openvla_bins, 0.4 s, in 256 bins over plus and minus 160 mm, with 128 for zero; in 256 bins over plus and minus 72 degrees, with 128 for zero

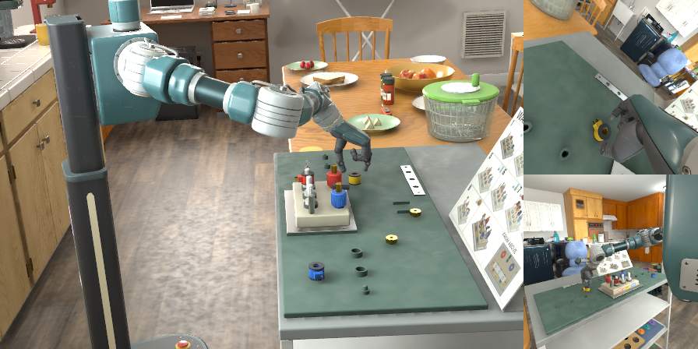R 243 -20 1914, 5 93 37, 100 -7 4, 26, tips 15 18 124, 15 76 126, 7 44 74, -10 40 66, -22 39 59. Base. Camera 1548, -5 -93 -36

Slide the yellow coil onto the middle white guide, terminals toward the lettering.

128 139 132 128 128 128 69 128 128 128 128 128 128 128 128 128 128 128 128 128 128 128 128 128 128
